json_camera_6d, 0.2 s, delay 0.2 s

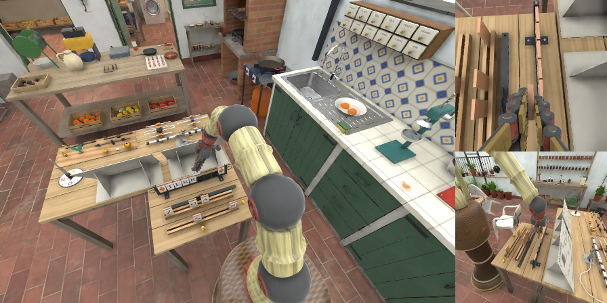R -184 91 1074, -39 70 59, -35 -71 61, 7. Base. Camera 1101, 0 -64 -77
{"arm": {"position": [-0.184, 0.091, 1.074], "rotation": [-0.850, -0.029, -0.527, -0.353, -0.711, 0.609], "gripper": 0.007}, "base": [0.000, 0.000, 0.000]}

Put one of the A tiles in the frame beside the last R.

{"arm": {"position": [-0.172, 0.079, 1.101], "rotation": [-0.851, -0.026, -0.525, -0.350, -0.717, 0.603], "gripper": 0.000}, "base": [0.000, 0.000, 0.000]}
